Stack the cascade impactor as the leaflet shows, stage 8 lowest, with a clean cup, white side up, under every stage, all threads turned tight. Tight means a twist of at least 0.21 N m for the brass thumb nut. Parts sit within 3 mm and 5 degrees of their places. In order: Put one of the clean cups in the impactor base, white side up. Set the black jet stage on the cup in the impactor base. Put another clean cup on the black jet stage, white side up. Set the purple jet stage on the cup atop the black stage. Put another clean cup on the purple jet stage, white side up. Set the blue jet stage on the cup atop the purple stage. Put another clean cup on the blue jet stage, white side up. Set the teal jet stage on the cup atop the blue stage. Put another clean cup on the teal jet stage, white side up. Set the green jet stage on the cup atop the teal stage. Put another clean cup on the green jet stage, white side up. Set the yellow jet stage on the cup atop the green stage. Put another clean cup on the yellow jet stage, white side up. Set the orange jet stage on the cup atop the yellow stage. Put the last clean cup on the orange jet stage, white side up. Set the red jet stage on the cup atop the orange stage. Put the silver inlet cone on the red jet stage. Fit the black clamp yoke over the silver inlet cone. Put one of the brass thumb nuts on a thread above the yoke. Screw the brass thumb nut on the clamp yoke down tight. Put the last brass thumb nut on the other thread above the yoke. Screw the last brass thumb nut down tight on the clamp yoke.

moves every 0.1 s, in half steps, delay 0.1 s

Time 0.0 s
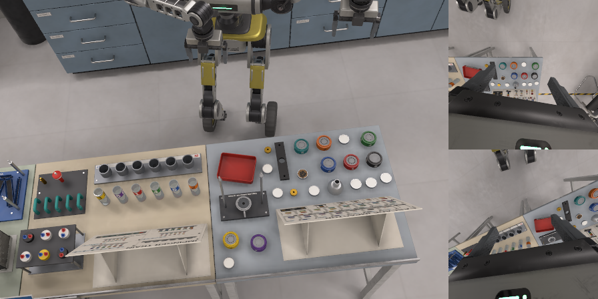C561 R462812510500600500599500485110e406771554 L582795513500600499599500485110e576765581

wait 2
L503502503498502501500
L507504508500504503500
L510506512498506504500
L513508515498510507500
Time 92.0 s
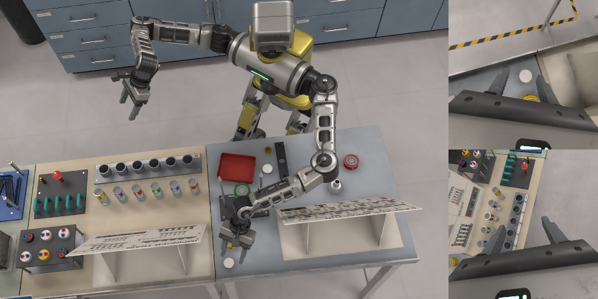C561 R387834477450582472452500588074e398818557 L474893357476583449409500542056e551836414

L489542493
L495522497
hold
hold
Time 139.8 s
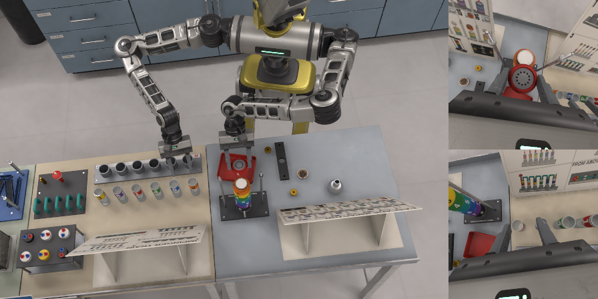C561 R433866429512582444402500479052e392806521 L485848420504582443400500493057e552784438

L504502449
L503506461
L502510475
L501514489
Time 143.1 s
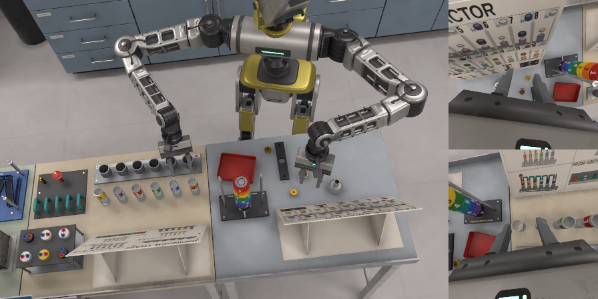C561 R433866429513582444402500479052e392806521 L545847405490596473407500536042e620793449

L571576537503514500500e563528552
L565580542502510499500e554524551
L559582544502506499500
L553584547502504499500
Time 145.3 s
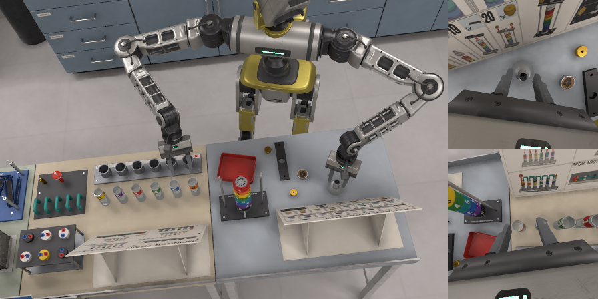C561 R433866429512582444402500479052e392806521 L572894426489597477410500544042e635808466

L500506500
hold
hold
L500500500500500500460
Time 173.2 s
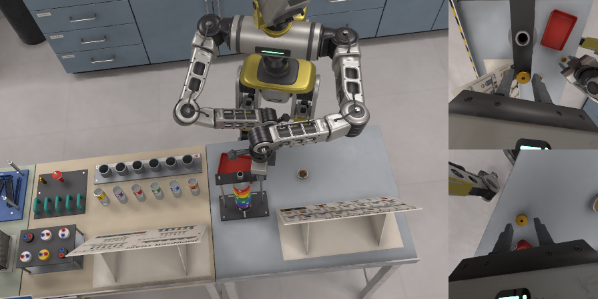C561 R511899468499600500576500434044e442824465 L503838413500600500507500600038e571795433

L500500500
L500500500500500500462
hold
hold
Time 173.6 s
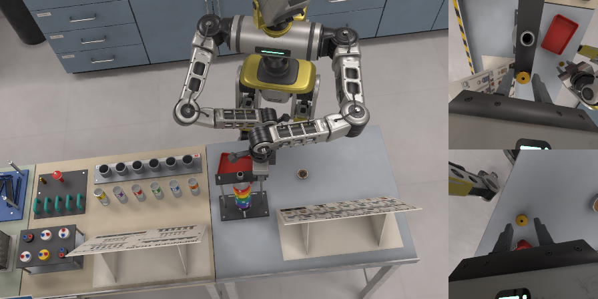C561 R511899468499600500576500434044e442824465 L502838413500600500505500600027e571796433

hold
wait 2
L500500500500546500500
L500500500500592500500e497494500
L500500500500612500500
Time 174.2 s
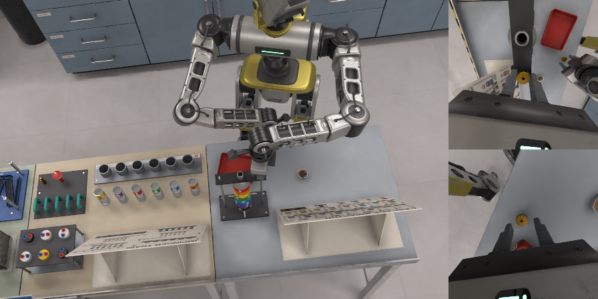C561 R511899468499600500576500435044e442824465 L502838413500600500537500593027e571795433

L500500500500612500500
L500500500500612500500
L500500500500612500500e500496500
L500500500500612500500
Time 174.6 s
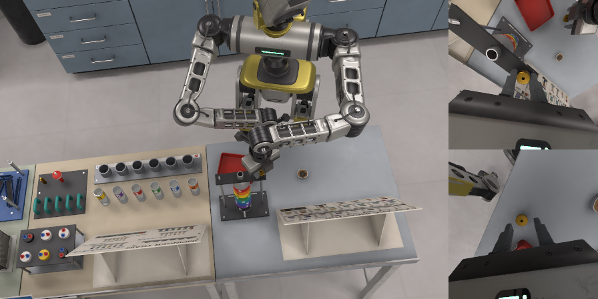C561 R511899468499600500576500434044e442824465 L503838413500600500593500536027e571795433

L500500500500612500500
L500500500500612500500
L500500500500614500500
L500500500500614500500e497496500
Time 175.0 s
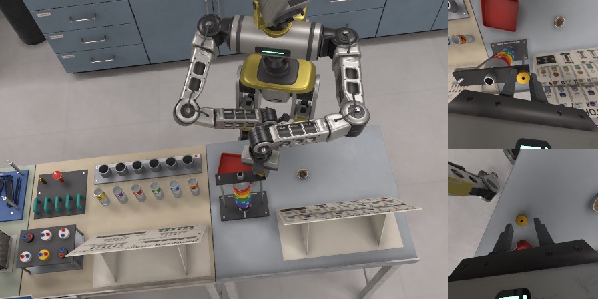C561 R511899468499600500576500434044e442824465 L503838413500600500589500455027e571796433

L500500500500612500500
L500500500500612500500
L500500500500612500500
L500500500500612500500e500500500
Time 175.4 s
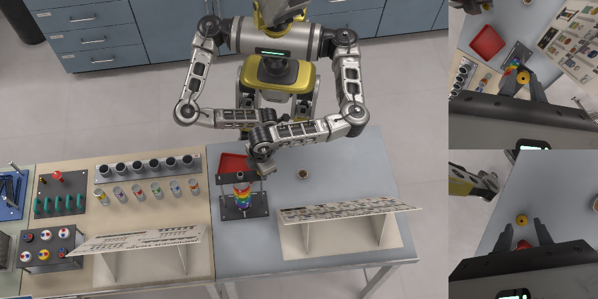C561 R511899468500600500576500435044e442824465 L503838413500600500527500404027e571796433

L500500500500612500500
L500500500500612500500
L500500500500612500500e500496500
L500500500500612500500
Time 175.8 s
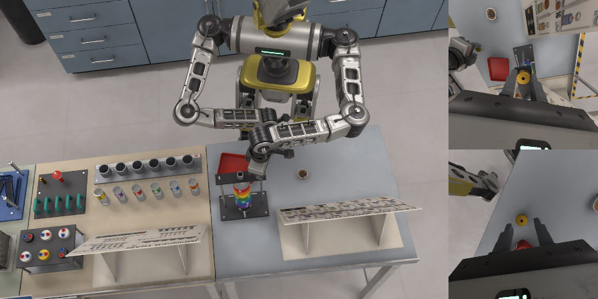C561 R511899468499600500576500434044e442824465 L503838413500600500448500415027e571796433

L500500500500612500500
L500500500500614500500
L500500500500614500500
L500500500500612500500e500496500
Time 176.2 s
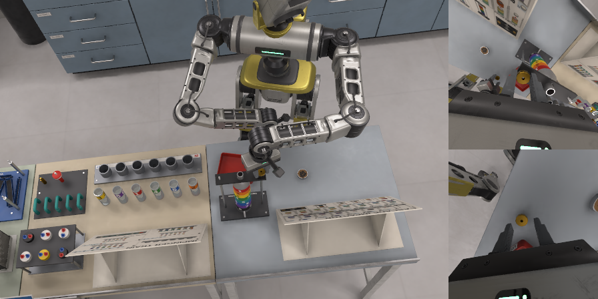C561 R511899468499600500576500434044e442824465 L503838413500600500402500482027e571797433

L500500500500612500500
L500500500500612500500
L500500500500612500500
L500502500500612500500e500496500
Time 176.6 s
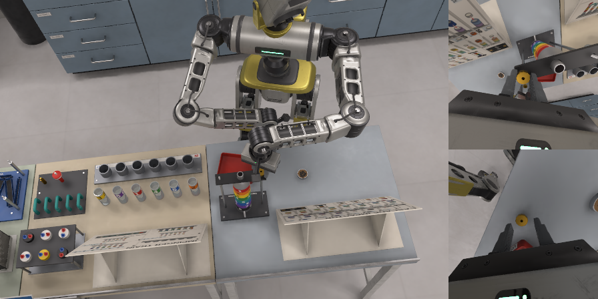C561 R511899468499600500576500434044e442824465 L502838413500600500420500560027e571796433

L500502500500604500511
L500502500500566500500
L500500500500526500500
hold
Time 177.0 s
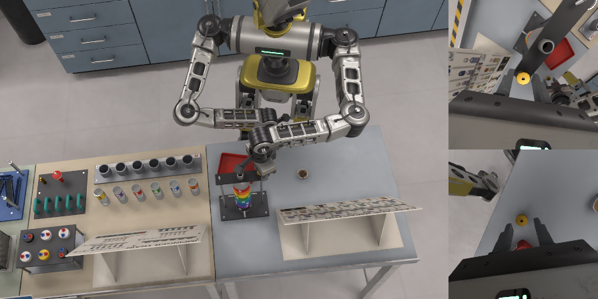C561 R511899468499600500576500434044e442824465 L502839413500600500459500591038e571796433

L500500500500492500500
L500500500500452500500
L500500500500412500500
L500500500500392500500e500496500
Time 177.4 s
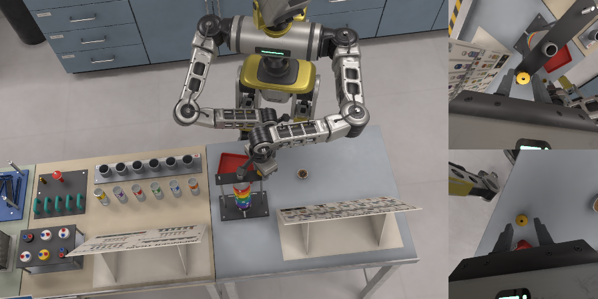C561 R511899468499600500576500434044e442824465 L503838413500600500432500573038e571796433

L500500500500388500500
L500500500500388500500
L500500500500388500500
L500500500500388500500e500496500
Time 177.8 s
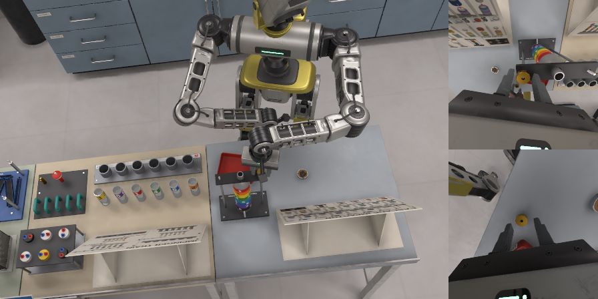C561 R511899468499600500576500434044e442824465 L502838413500600500400500499038e571796433

L500500500500388500500
L500500500500388500500
L500500500502388499500
L500500500502388499500e501496502
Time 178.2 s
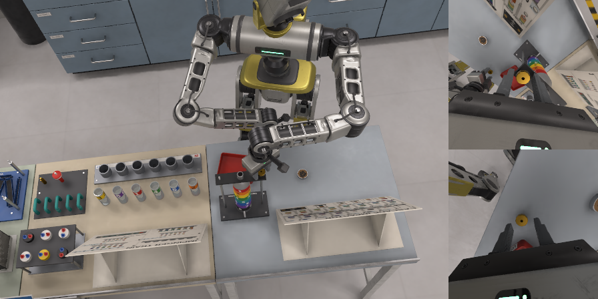C561 R511899468499600500576500434044e442824465 L502838413500600500433500426038e571796433

L500500500500388500500
L501500502499388498500
L500498500500388500500
L500500500500388500500
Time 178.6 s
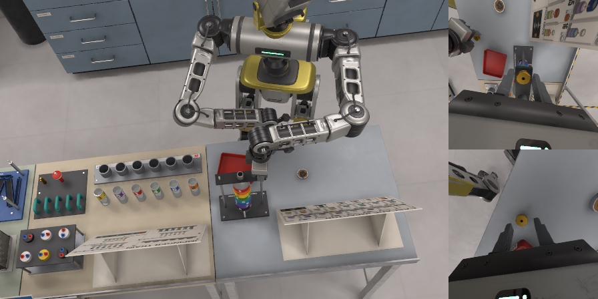C561 R511899468500600500576500434044e442824465 L502838413500600500509500400038e571796433

L502500499500386500500e503496500
L500502500500388500500
L500500500500388500500
L500500500500388500500
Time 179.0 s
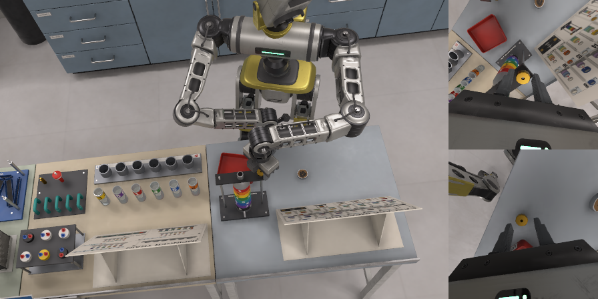C561 R511899468499600500576500434044e442824465 L503838413500600500580500440038e571796433

L500500500500388500500e503496500
L500500500500388500500
L500500500500388500500
L500502500500388500500
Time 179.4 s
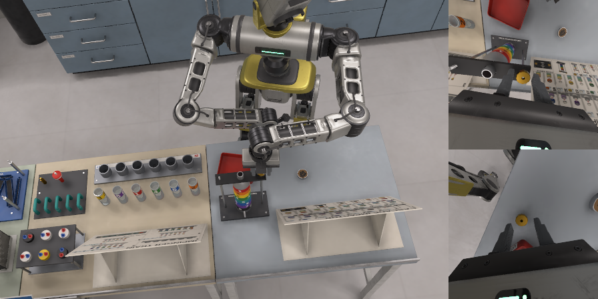C561 R511899468499600500576500434044e442824465 L503838413500600500598500519038e571796433

L500500500500388500500e500496500
L500500500500388500500
L500500500500388500500
L500500500500388500500
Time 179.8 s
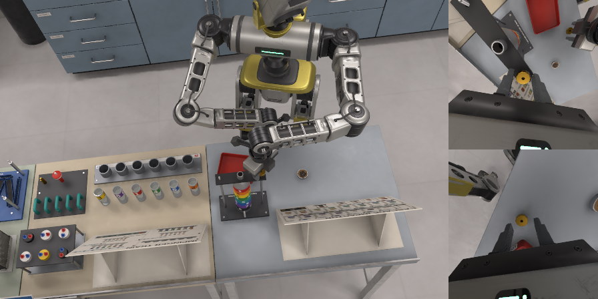C561 R511899468499600500576500434044e442824465 L503839413500600500553500585038e571796433

L500500500500394500500e500496500
L500500500500434500500
L500500500500476500500
hold
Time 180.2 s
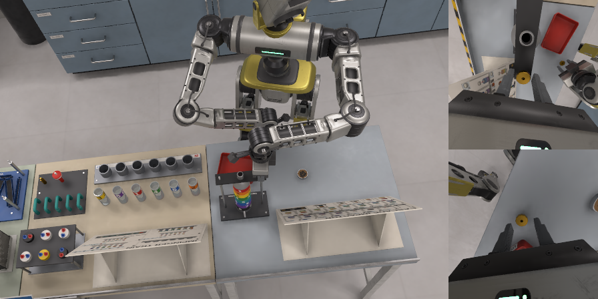C561 R511899468499600500576500434044e442824465 L503839413500600500505500600038e571795433

L500500500500500500462
hold
hold
hold
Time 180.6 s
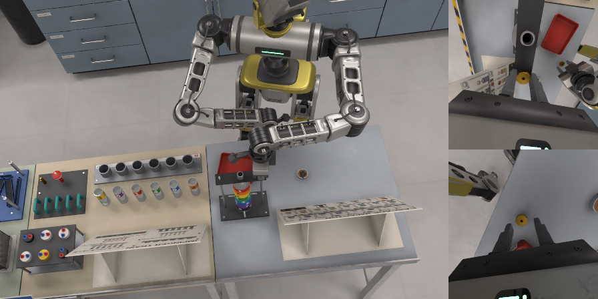C561 R511899468499600500576500434044e442824465 L503839413500600500505500600027e571795433

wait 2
L500500500500546500500
L500500500500592500500
L500500500500612500500
L500500500500612500500e500494500
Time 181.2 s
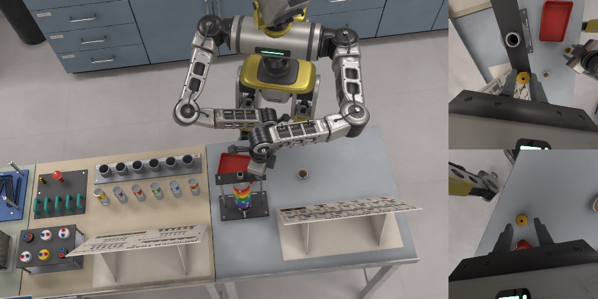C561 R511899468499600500576500434044e442824465 L503839413500600500555500583027e571796433

L500500500500612500500
L500500500500612500500
L500500500500612500500
L500500500500612500500
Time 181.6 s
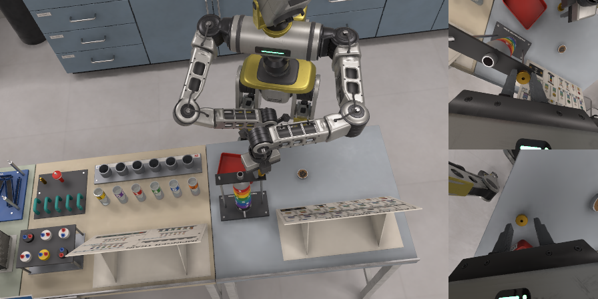C561 R511899468499600500576500434044e442824465 L503839413500600500599500516027e571796433

L500500500500612500500
L500500500501612502500e503498500
L500500500501612502500
L500500500500612500500
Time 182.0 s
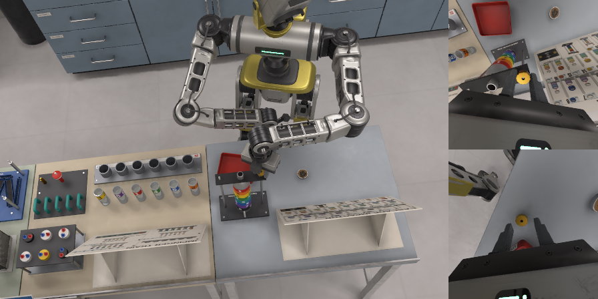C561 R511899468499600500576500435044e442824465 L502839413500600499578500438027e571796433

L500500500502614499500
L500500500502614499500e501494502
L500500500500612500500
L500500500501612502500
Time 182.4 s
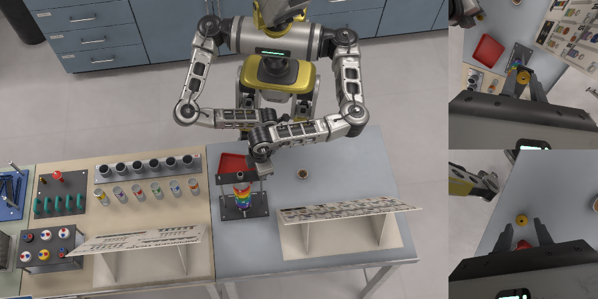C561 R511899468500600500576500435044e442824465 L502839413500600499507499400027e571796433

L500500500503612500500
L500500500502612499500
L500500500500612500500e503496500
L500500500500612500500
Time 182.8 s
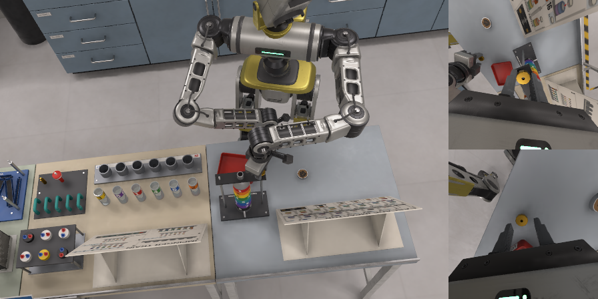C561 R511899468499600500576500434044e442824465 L502839413500600500431500428027e571796433

L500500500500612500500
L500500500502612499500
L500500500502612499500
L500500500500612500500e500496500
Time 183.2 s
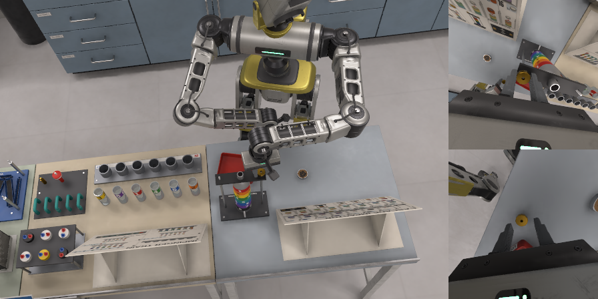C561 R511899468499600500576500434044e442824465 L503839413500600500400500502027e571797433

L500500500500614500500
L500500500500614500500
L500500500500612500500
L500500500500604500511e500496500
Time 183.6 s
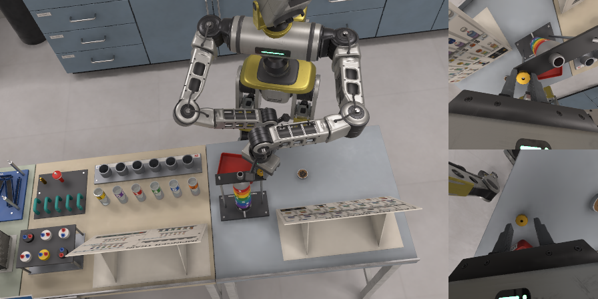C561 R511899468499600500576500434044e442824465 L503839413500600500434500575027e571797433

L500500500500566500500
L500500500500524500500
hold
L500500500500492500500
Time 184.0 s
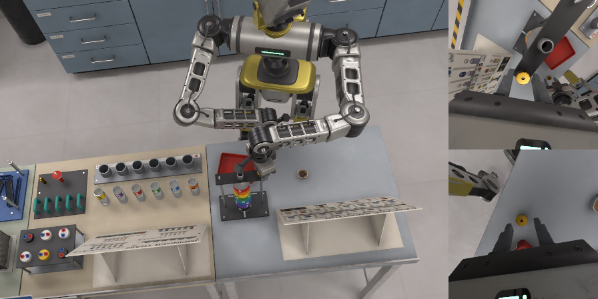C561 R511899468499600500576500434044e442824465 L503839413500600500459500591038e571796433

L500500500500454500500
L500500500500412500500
L500500500500392500500
L500500500500388500500e500496500
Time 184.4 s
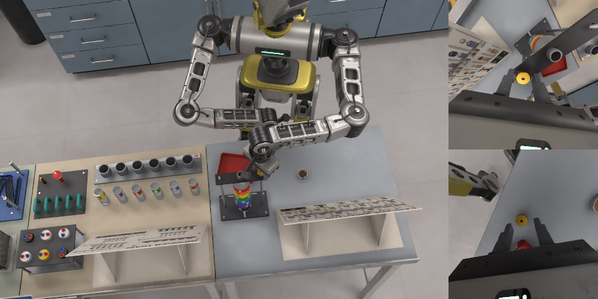C561 R511899468499600500576500434044e442824465 L503839413500600500418500558038e571797433

L500500500500388500500
L500500500500388500500
L500502500500388500500
L500500500500388500500e500496500
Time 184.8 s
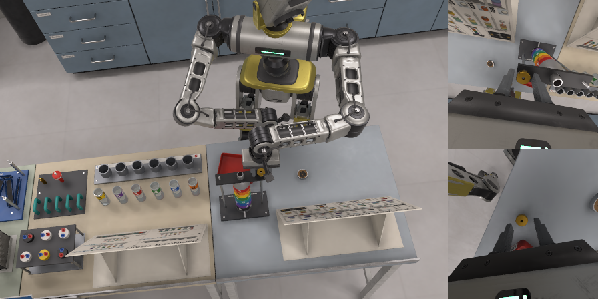C561 R511899468499600500576500434044e442824465 L503839413500600500402500478038e571797433

L500498500500388500500
L500498500500388500500
L500502500500388500500
L500502500500388500500e500494500
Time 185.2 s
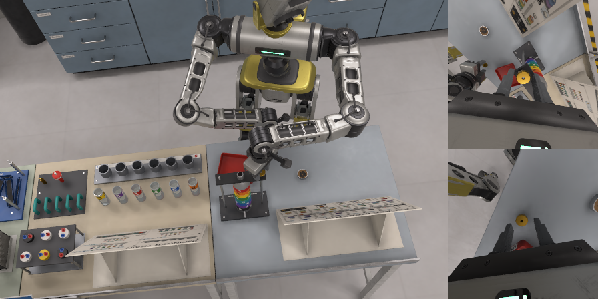C561 R511899468499600500576500434044e442824465 L503839413500600500450500413038e571797433

L500500500500388500500
L500498500500388500500
L500500500500388500500
L500500500502388499500
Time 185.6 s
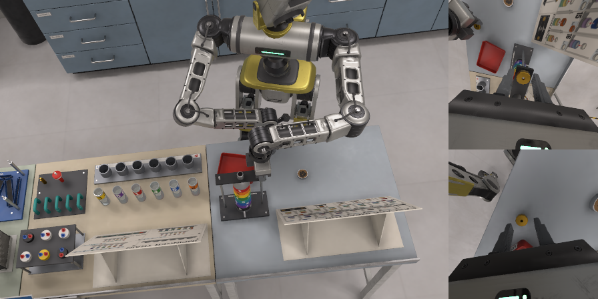C561 R511899468499600500576500434044e442824465 L502839413500600499530499405038e571796433

L500500500502388499500e501494502
L500500500500388500500
L500500500500388500500
L500500500500388500500
